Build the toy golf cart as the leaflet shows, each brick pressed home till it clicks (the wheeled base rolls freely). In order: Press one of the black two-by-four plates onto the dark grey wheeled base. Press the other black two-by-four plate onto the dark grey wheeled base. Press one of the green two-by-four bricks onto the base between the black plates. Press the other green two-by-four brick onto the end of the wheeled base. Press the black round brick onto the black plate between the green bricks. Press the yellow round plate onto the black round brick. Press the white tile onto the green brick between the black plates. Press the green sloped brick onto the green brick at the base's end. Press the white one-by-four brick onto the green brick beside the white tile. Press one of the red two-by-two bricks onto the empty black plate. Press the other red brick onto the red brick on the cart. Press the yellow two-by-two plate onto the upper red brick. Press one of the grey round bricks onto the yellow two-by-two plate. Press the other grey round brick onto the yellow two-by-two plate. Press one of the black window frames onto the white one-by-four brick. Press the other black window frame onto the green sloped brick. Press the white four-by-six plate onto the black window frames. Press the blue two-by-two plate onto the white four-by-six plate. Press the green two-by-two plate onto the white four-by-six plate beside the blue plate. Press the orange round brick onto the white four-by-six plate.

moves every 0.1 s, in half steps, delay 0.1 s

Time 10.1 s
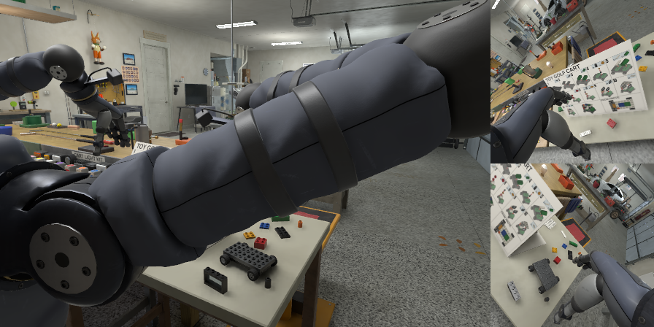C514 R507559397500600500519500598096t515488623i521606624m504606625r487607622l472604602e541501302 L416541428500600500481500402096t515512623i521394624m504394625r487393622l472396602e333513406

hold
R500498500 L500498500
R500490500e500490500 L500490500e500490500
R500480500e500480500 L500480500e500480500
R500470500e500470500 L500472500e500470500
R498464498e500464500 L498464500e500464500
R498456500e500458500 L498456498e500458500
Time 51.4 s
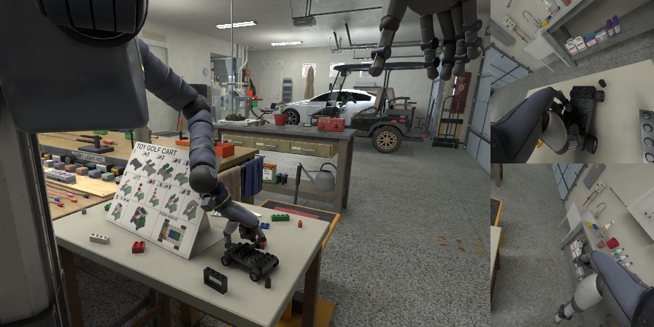C514 R556497347500600500592500540096t515488623i521606624m504606625r487607622l472604602e496439265 L501608418500600501400500496016t517475607i518433608m507455563r490457557l478458551e462520486

L504502501
L502504500
L502504502
L500506502
L500510502e505500495
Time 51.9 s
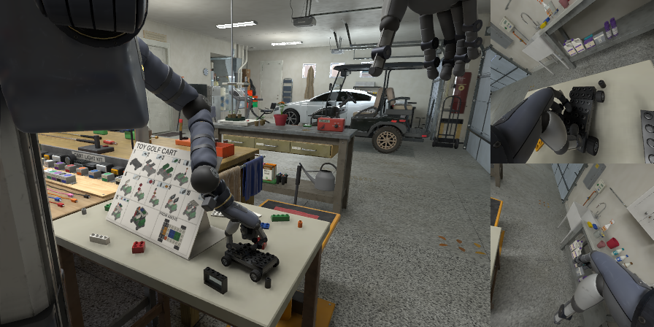C514 R556497347500600500592500540096t515488623i521606624m504606625r487607622l472604602e496439265 L502609418500600500400500498016t517475607i518433608m507455563r490457557l478458551e461520486

L500514502
L497518504
L497522504502500502500
L495526503
L495528505
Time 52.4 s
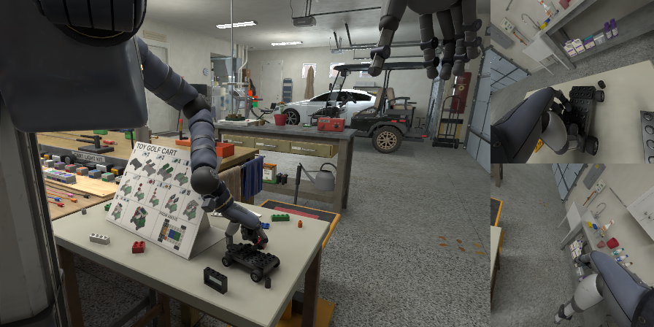C514 R555497346500600500592500540096t515488623i521606624m504606625r487607622l472604602e496439265 L503609418501600500400501498016t517474605i518432607m507455563r490457557l478458551e462520486

L493532505
L502500502500500500500
L502500502
hold
hold
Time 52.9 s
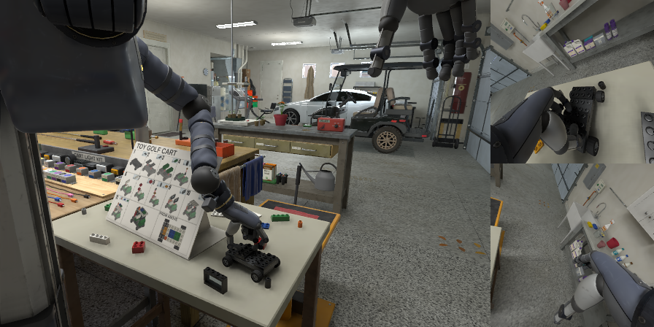C514 R555497347500600500592500540096t515488623i521606624m504606625r487607622l472604602e496439265 L503609418502600499400501498016t517474606i518432608m507455563r490457557l478458551e462520486

hold
hold
L497504504
L500500502
L500500502
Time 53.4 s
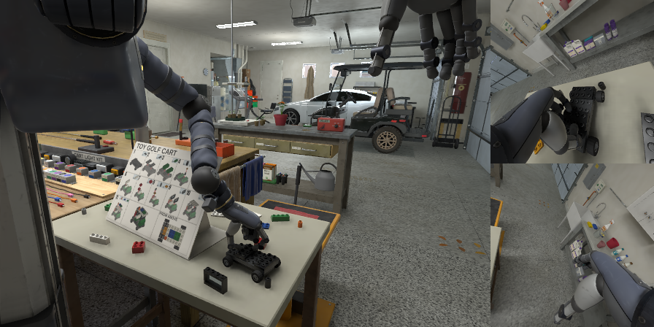C514 R555497347500600500592500540096t515488623i521606624m504606625r487607622l472604602e496439265 L503609417502600499400502498016t517474606i518432608m507455563r490457557l478458551e462520486

hold
hold
hold
hold
hold
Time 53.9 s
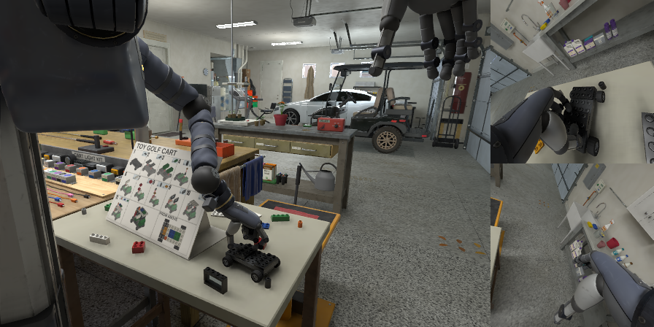C514 R556497347500600500592500540096t515488623i521606624m504606625r487607622l472604602e496439265 L503609418501600500400501498016t517474607i518433608m507455563r490457557l478458551e462520486

hold
L500498500
L500496500
L500494500
hold
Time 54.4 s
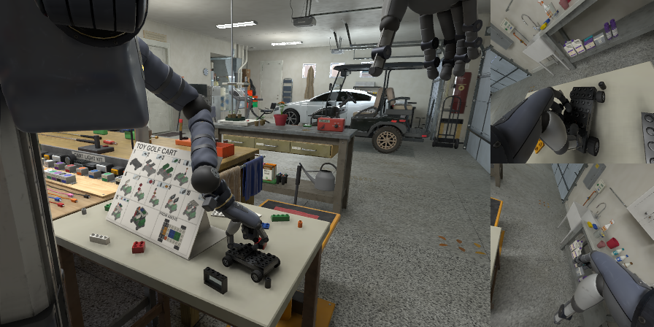C514 R556497347500600500592500540096t515488623i521606624m504606625r487607622l472604602e496439265 L503608418501600500400501498016t517474607i518433608m507455563r490457557l478458551e462520486

L500498502500506502500
L500498502502510502500e510484504
hold
hold
hold
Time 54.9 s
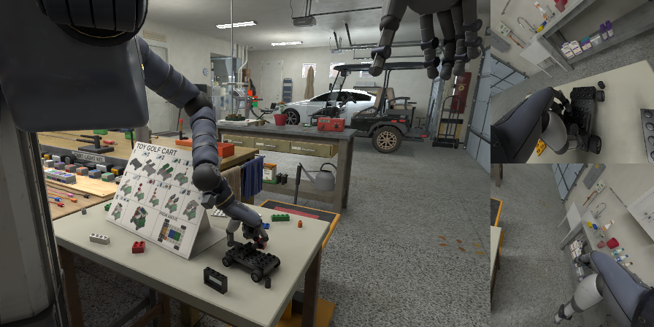C514 R556497347500600500592500540096t515488623i521606624m504606625r487607622l472604602e496438265 L503608418500600500400500503016t517474607i518433608m507455563r490457557l478458551e463517486

hold
L498500500
L498500500500502502500
L498500500
L500502500
hold
L500502500
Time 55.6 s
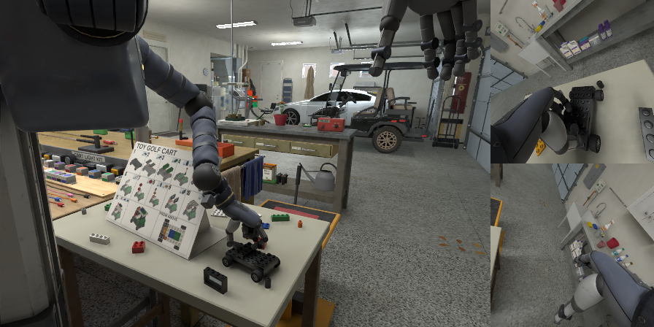C514 R556497347500600500592500540096t515488623i521606624m504606625r487607622l472604602e496438265 L503608418499600500400499503016t517474607i518433608m507455563r490457557l478458551e463517487

L502504502
L502504502
L502506500
L500508500
L498510500
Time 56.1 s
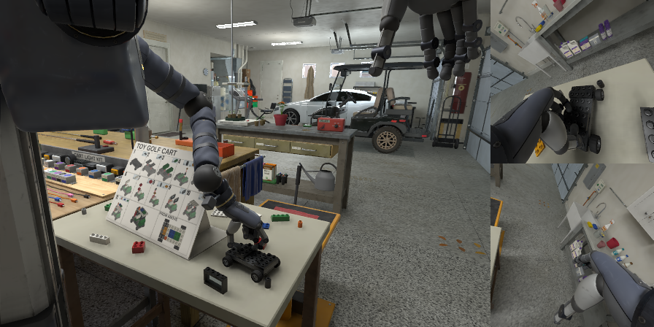C514 R556497347500600500592500540096t515488623i521606624m504606625r487607622l472604602e496438265 L503609418499600500400499503016t517474607i518433608m507455563r490457557l478458551e463518486

L496514501500500500500
L496518501
L496522501
L496524501
L494528501
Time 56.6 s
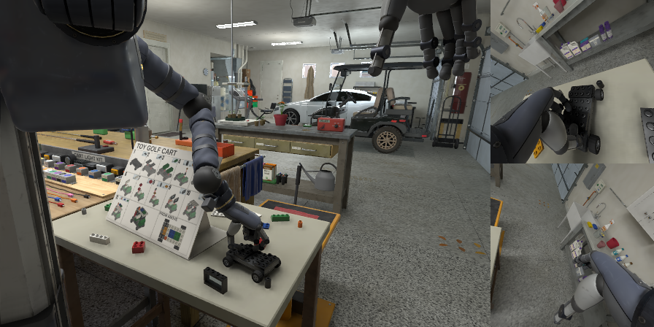C514 R555497347500600500592500540096t515488623i521606624m504606625r487607622l472604602e497438265 L503610418501600500400501504016t516474606i518432606m507455563r490457557l478458551e462519486

L493530503
L491530503
L491534505
L502500502500500500500
hold
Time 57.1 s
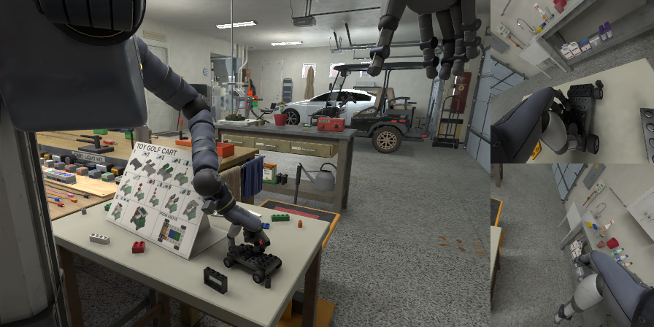C514 R555497346500600500592500540096t515488623i521606624m504606625r487607622l472604602e497438265 L504611417501600499400501504016t516474604i518431605m507455563r490457557l478458551e462520485

hold
hold
hold
hold
L500502502
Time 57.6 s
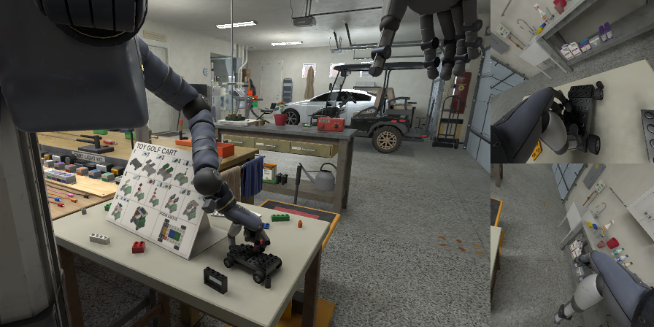C514 R555497347500600500592500540096t515488623i521606624m504606625r487607622l472604602e496438265 L504610417502600499400502504016t516474606i518433607m507455563r490457557l478458551e462520486

L500500502
hold
hold
hold
Lt501495498i501505498
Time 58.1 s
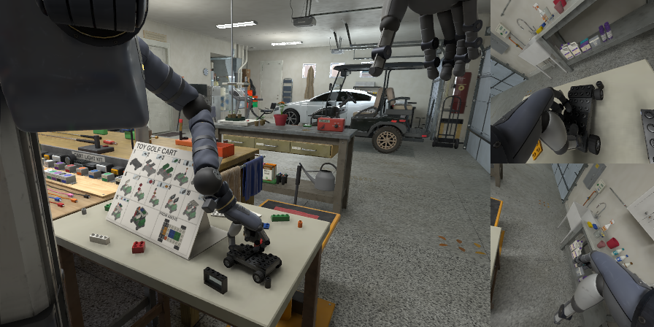C514 R556497347500600500592500540096t515488623i521606624m504606625r487607622l472604602e496438265 L504610417501600499400501504016t516474607i518433608m507455563r490457557l478458551e462520486

Lt500500499i500501500
Lt500502500i500499500
Lt499503500i499497500
hold
Lt500501500i500497500m500501502r500501502l500501501
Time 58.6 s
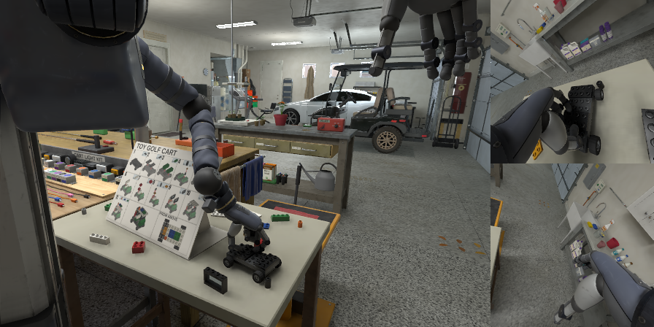C514 R556497347500600500592500540096t515488623i521606624m504606625r487607622l472604602e496438265 L504610418501600500400501504018t516476607i518432608m507455563r490457557l478458551e462520486

Li500499500m500501505l501502502
Lm500501507l501502503
Lm500500506r500503504l501501505
Lm500500505r500503504
L500492500m500500504r500502504l500500503
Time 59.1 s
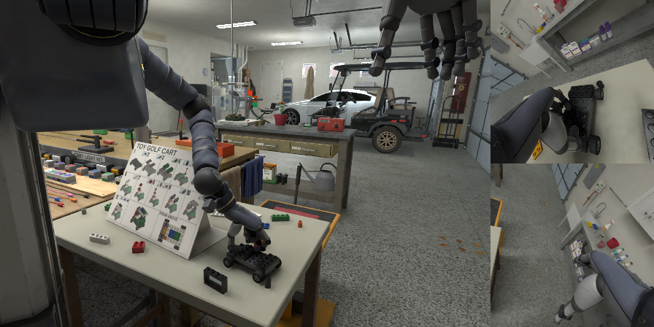C514 R556497347500600500592500540096t515488623i521606624m504606625r487607622l472604602e496438265 L504610418501600500400501504020t516477607i517429608m507457569r490458559l479461554e462520486

L500476500l500500502e507484507
L500472500r500500502l500500502
L500480500
L500490500m500500501r500499501
Lr500499501
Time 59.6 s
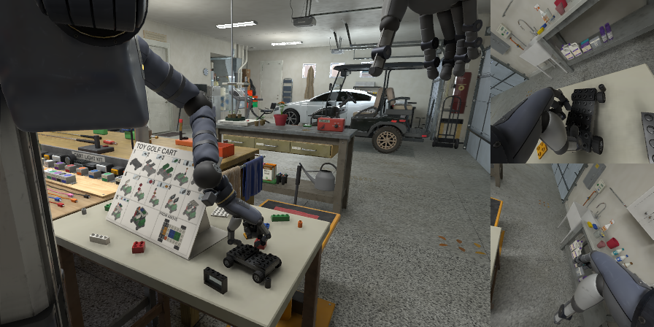C514 R556497347500600500592500540096t515488623i521606624m504606625r487607622l472604602e496438265 L504605417501600499400501504020t516477607i517429608m507456573r490461564l478461559e463517487

Lr500499501
hold
Lr500500501
Lt501500501i499499502
Lt502505508i498492510
Lt503517516i498479516
Lt499528515i499473513
Lt499527507i500479505
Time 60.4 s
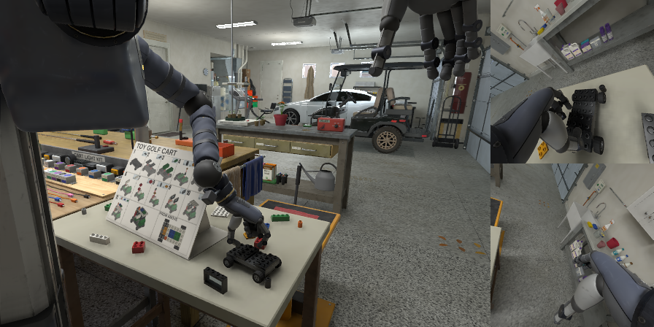C514 R556497347500600500592500540096t515488623i521606624m504606625r487607622l472604602e496438265 L504605417501600500400501504026t518481612i515423616m507457574r490460566l478461559e463517487

Lt498517500i501490500
Lt498508499i500495499
Li500497499
hold
hold
L504474503502498502500t500492501i500509501
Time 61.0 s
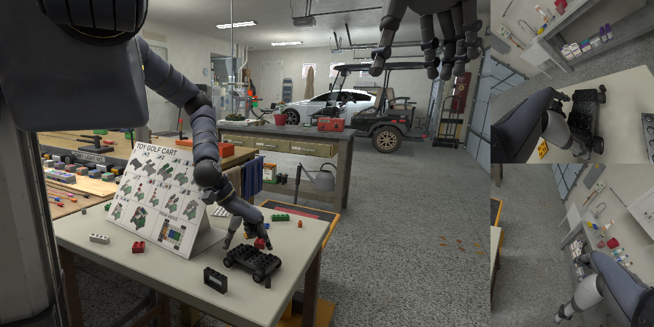C514 R556497347500600500592500540096t515488623i521606624m504606625r487607622l472604602e496438265 L504605417501600500400501504072t515512623i515395624m507457574r490460566l478461559e463517487

L510446510505492507500t500491502i500511502e519464509
L522420534512484514500t500492501e532434516
L530404562518478524500t500494500i500504500
L523408589515478529500i500503500
L510422607509482530500t500499500i500501500e481408551
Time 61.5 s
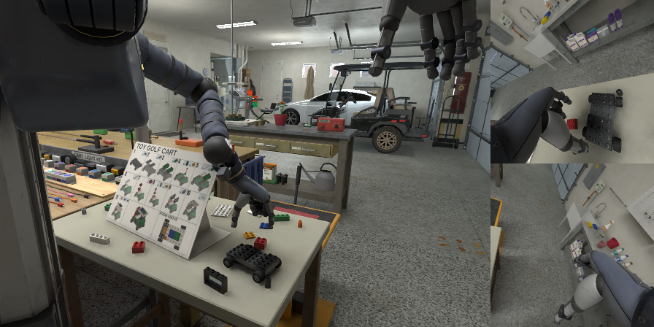C514 R556497347500600500592500540096t515488623i521606624m504606625r487607622l472604602e497438265 L508589425491599507401491492056t515502625i515406626m507457574r490460566l478461559e468504491

L495436621505486527500t500492501i500508501m500500499r500500499e455416559
L484446627500490524500t500499500i500499500m499500500r499500500e432426561
L472456627496492522500t500494500i500504500m500500499r500500499e417438558
L464462626495494519500t500502499i500497499m500500501r500500501e406450552
L454468624493498517500e394458546
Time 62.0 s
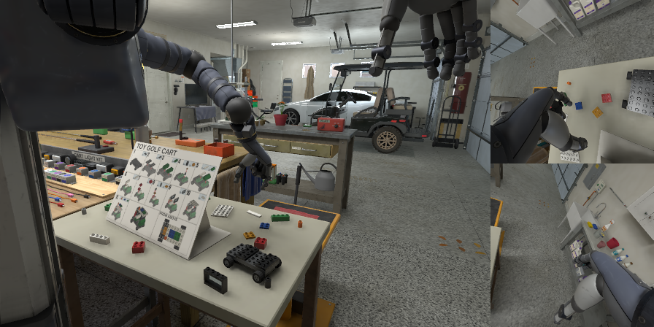C514 R556497347500600500592500540096t515488623i521606624m504606625r487607622l472604602e497438265 L505572458466594507407468480048t515496625i515410626m506457574r490460566l478461559e453483507

L448472623489498516500e390466538
L440478621489500514500e390478527
L432482620490500512500e391486519
L427486615488502510500e395496510
L426490609486502508500e404500503
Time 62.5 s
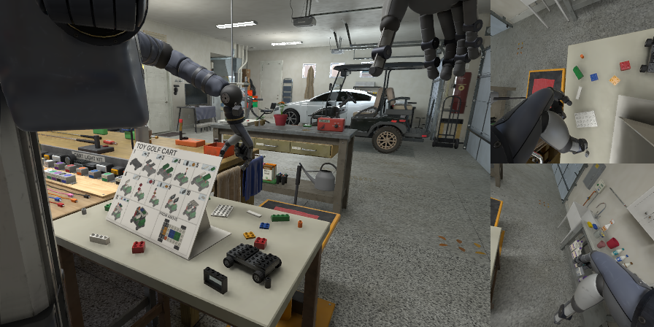C514 R556497347500600500592500540096t515488623i521606624m504606625r487607622l472604602e497438265 L489565491453588498413454482051t515498624i515408625m506457575r490460566l478461559e423475516

L436494586491502506500e429500498
L451496558493502505500
L476498530
L494500509
hold
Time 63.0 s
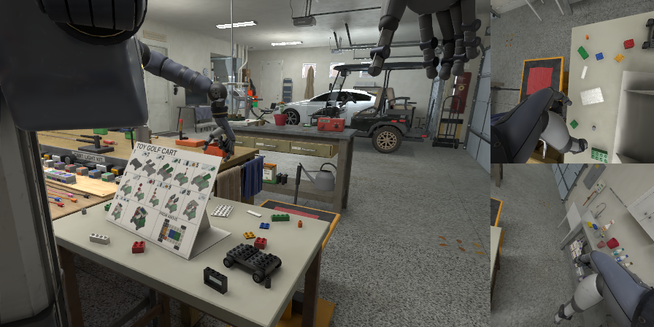C514 R555497347500600500592500540096t515488623i521606624m504606625r487607622l472604602e497438265 L474563511449586491415448487051t515498624i515408625m506457575r490460566l478461559e406475515

hold
hold
Le498506498
Le494516497
R500500500e500504500 Le492524499
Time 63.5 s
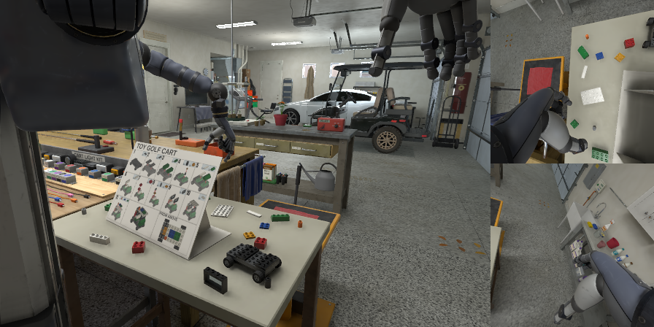C514 R555497347500600500592500540096t515488623i521606624m504606625r487607622l472604602e497438265 L474563511449586491415448487051t515498624i515408625m506457575r490460566l478461559e406476515

Re502498500 Le492524499
Le494520497
Le494520497
Le494520497
Le494520497
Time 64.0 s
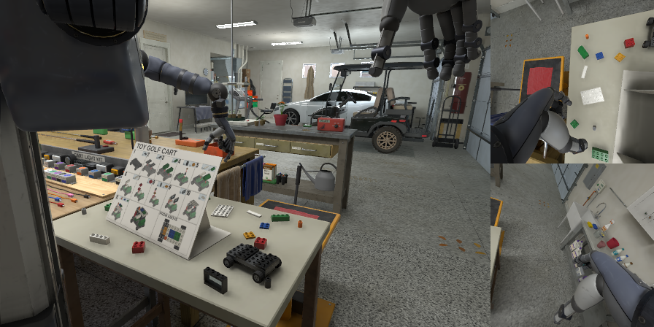C514 R556497347500600500592500540096t515488623i521606624m504606625r487607622l472604602e497438265 L474563511449585491415448487051t515498624i515408625m506457575r490460566l478461559e403481515

Le494518497
Le492518497
Le497524495
Le495524495
Le497524495
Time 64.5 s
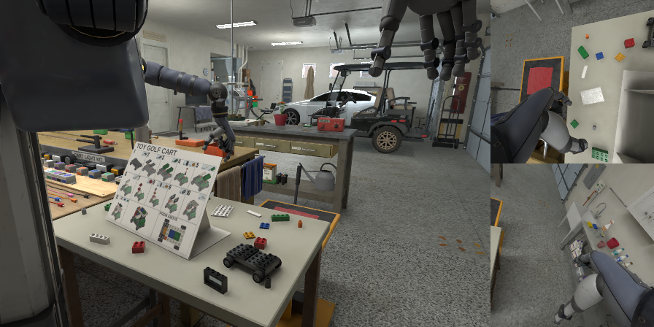C514 R556497347500600500592500540096t515488623i521606624m504606625r487607622l472604602e497438265 L474563511449586491415448487051t515498624i515408625m506457575r490460566l478461559e401487514

Le497524495
Le495528493
Le497532491
Le497532491
Le498536489
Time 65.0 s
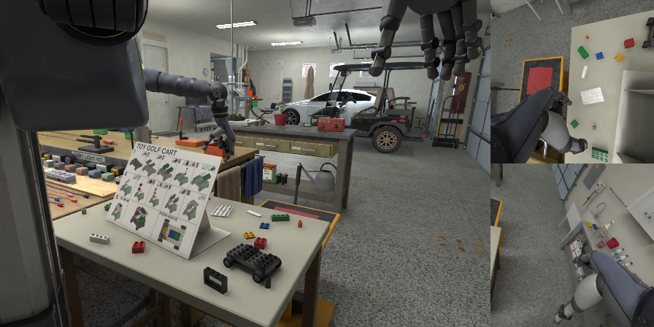C514 R556497347500600500592500540096t515488623i521606624m504606625r487607622l472604602e497438265 L474563511449586491415448487051t515498624i515408625m506457575r490460566l478461559e400494512

Le498540487
Le499546484
Le501548482
Le504554478
Le507562473
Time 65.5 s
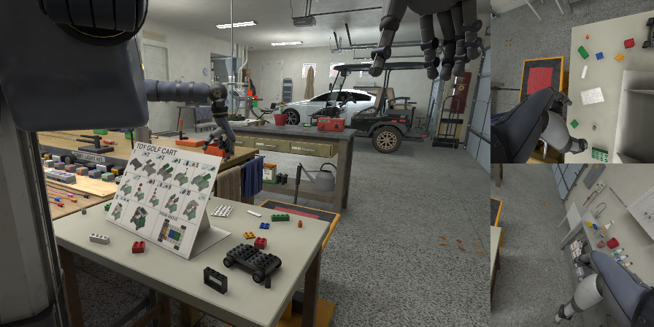C514 R556497347500600500592500540096t515488623i521606624m504606625r487607622l472604602e497438265 L474563511449586491415448487051t515498624i515408625m506457575r490460566l478461559e399505508

Le509556473
hold
hold
L500500500
hold
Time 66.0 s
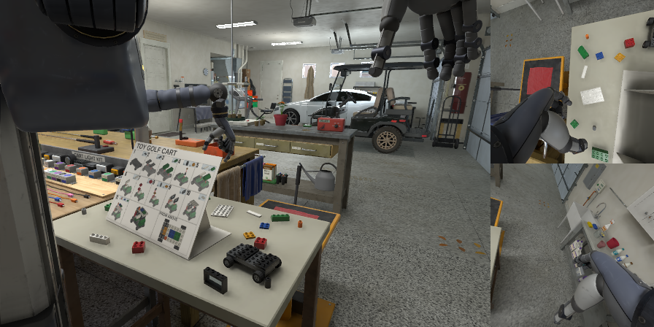C514 R556497347500600500592500540096t515488623i521606624m504606625r487607622l472604602e497439265 L474563511449586491415448487051t515498624i515408625m506457575r490460566l478461559e400516503

hold
L480500519498502502500
L459500539493502503500
L434502564491502505500e459468505
L413504578489504504500e451462504
L403508580487504502500
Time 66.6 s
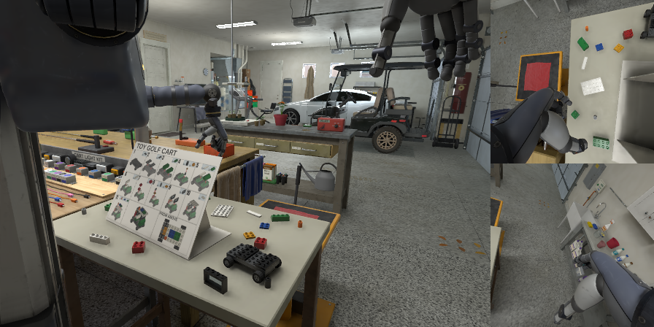C514 R556497347500600500592500540096t515488623i521606624m504606625r487607622l472604602e497438265 L463563521447584488417446492051t515498624i515408625m506457575r490460566l478461559e394511504

L398510573488506500500
L393514565488506500500
L391516556488508500500
L386522547490510498500
L384526536491510494500
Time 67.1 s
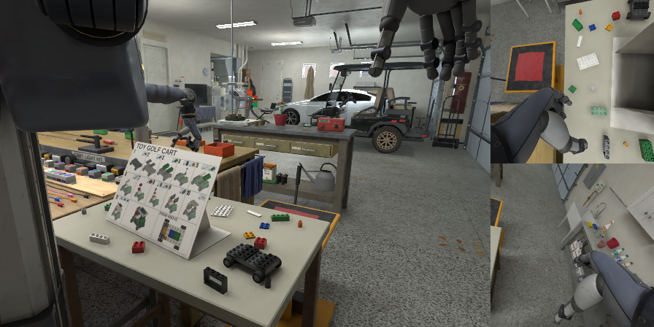C514 R556497347500600500592500540096t515488623i521606624m504606625r487607622l472604602e497439265 L434567539446582481416446503051t515498624i515408625m506457575r490460566l478461559e381503503

L380532522491512492500
L379536507492514490500
L382540491494518487500
L386544478497520483500
L391548461499520482500
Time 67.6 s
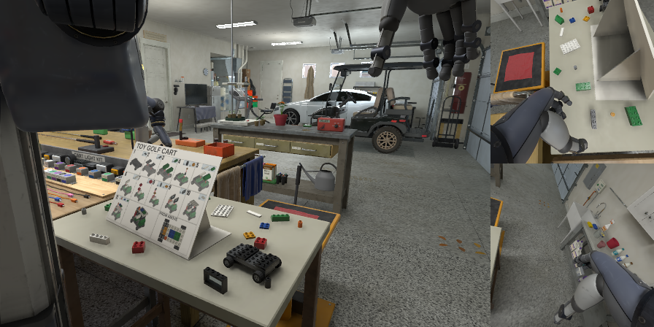C514 R555497347500600500592500540096t515488623i521606624m504606625r487607622l472604602e497439265 L402577542453586481412456518051t515498624i515408625m506457575r490460566l478461559e369508493

L398550444500520478500
L409552429503522472500
L419556419506522468500
L431558409508522465500
L446558405509520463500
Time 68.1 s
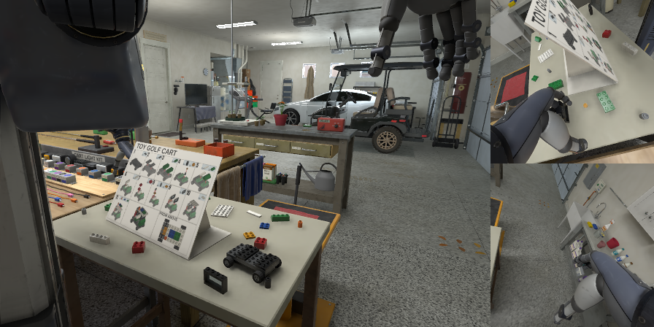C514 R555497347500600500592500540096t515488623i521606624m504606625r487607622l472604602e497438265 L377592524475596491409479535051t515498624i515408625m506457575r490460566l478461559e355516471

L464552417510516467500
L479546433508510475500
L491536458505506483500
L498528477502504490500
L499516492501502496500
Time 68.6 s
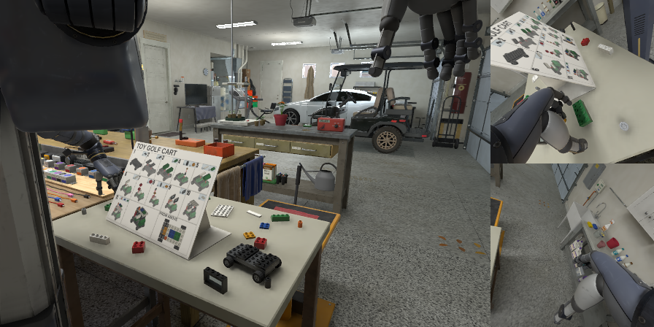C514 R555497347500600500592500540096t515488623i521606624m504606625r487607622l472604602e497438265 L371604506499600500410499544051t515498624i515408625m506457575r490460566l478461559e351523450

hold
hold
hold
L509508494
L516516489
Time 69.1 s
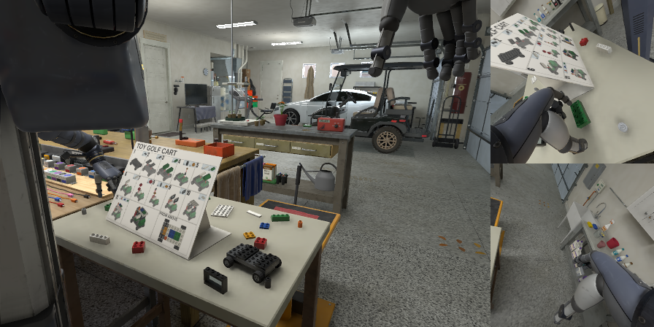C514 R555497347500600500592500540096t515488623i521606624m504606625r487607622l472604602e497438265 L371605505499600500410499544051t515498624i515408625m506457575r490460566l478461559e352524450

L520522487
L522524490
L516524491
L509522494
L504516499
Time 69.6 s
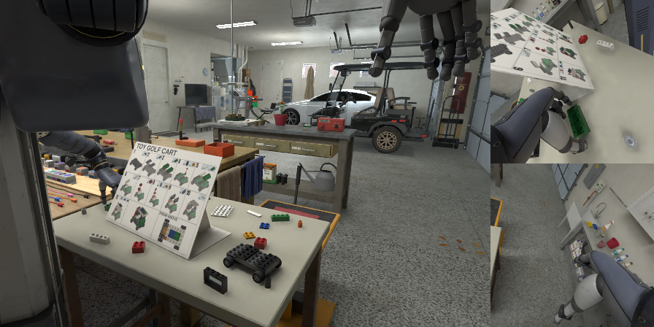C514 R556497347500600500592500540096t515488623i521606624m504606625r487607622l472604602e497438265 L376612502499600500410499544051t515498624i515408625m506457575r490460566l478461559e354527448

L500510500
hold
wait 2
Lt500493500i500506500
hold
Lt500494500i500506500
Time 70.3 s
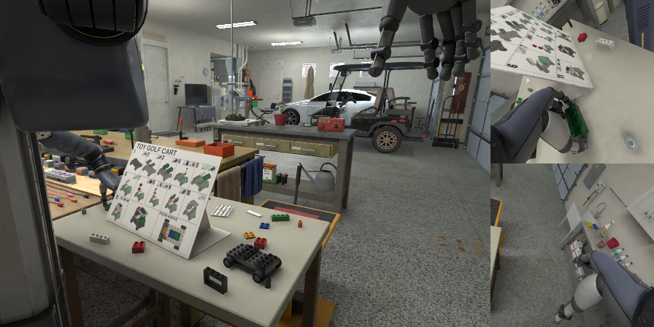C514 R556497347500600500592500540096t515488623i521606624m504606625r487607622l472604602e497438265 L376614502499600500410499544049t515497624i515410625m506457575r490460566l478461559e355528449

Lt500494500i500506500
Li500506500
Lt500495500m500500499r500500499
Lt500484499i501516499m500500497r500500497l501500498
Lt501473496i502526496
Lt502470495i503529495m500500497r500500497l501500497
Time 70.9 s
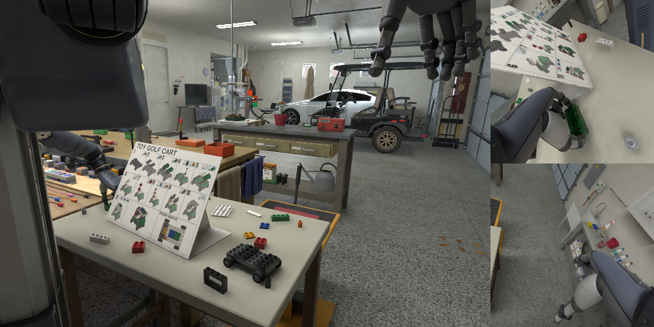C514 R556497347500600500592500540096t515488623i521606624m504606625r487607622l472604602e497438265 L376614502499600500410499544039t515490624i515417625m506456573r490460565l479461558e355528449

Lt502469494i503530494m500500497r500500497
Lm500500497r500500497l500500498
Lm500500497r500500497l500500498
Lm500500497r500500497l500499498
L500498500
L500494500m500500497r500499498l500499498
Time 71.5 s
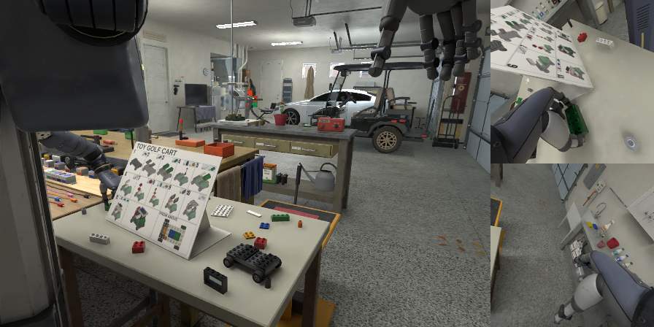C514 R556497347500600500592500540096t515488623i521606624m504606625r487607622l472604602e497438265 L376614502499600500410499544037t515489624i515417625m506456568r490460560l479460554e355528449

L495488503
L489482506m500500497r500499498l500499498
L482476509
L478468510
L481472513498502500500m500499499r499499499
